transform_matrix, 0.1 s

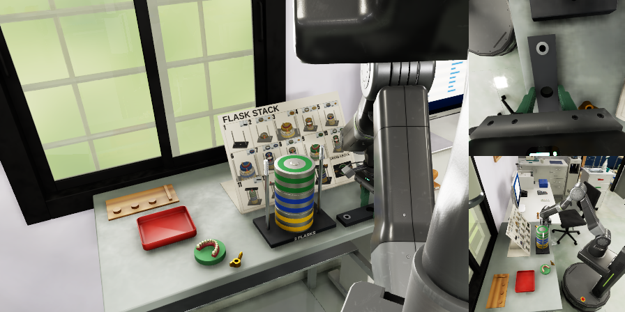R 575 165 17, 0 0 -100, 61 79 0, 44. Camera -347 26 684, 74 47 -48, 51 -86 -7
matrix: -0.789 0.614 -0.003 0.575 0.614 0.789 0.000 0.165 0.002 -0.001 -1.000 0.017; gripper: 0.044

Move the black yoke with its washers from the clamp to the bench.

matrix: -0.789 0.614 -0.003 0.575 0.614 0.789 0.000 0.165 0.003 -0.002 -1.000 0.016; gripper: 0.062
